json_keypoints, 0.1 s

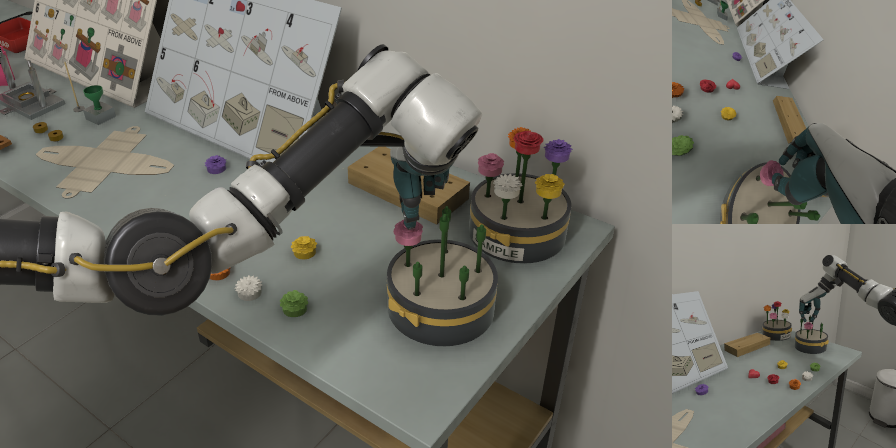R 515 -604 147, 0 0 -100, 91 42 0, 5, tips 15 32 123, 16 61 124, 6 44 74, -10 40 66, -21 39 59. Base. Camera -220 -827 725, 72 32 -61, 37 -93 -5
{"arm": {"points": [515.6, -604.4, 267.4, 503.9, -609.6, 147.4, 526.6, -599.1, 147.4], "thumb": [15.2, 32.4, 123.4], "index": [15.6, 61.1, 124.3], "middle": [6.4, 43.6, 74.0], "ring": [-9.8, 40.3, 65.5], "little": [-21.5, 39.4, 59.2]}, "base": [0.0, 0.0, 0.000]}

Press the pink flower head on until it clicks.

{"arm": {"points": [515.5, -604.5, 266.4, 501.6, -610.7, 146.4, 528.8, -598.1, 146.3], "thumb": [14.8, 28.6, 124.3], "index": [14.4, 64.8, 125.0], "middle": [6.4, 43.8, 74.1], "ring": [-9.9, 40.3, 65.6], "little": [-21.3, 39.5, 59.4]}, "base": [0.1, 0.0, 0.000]}
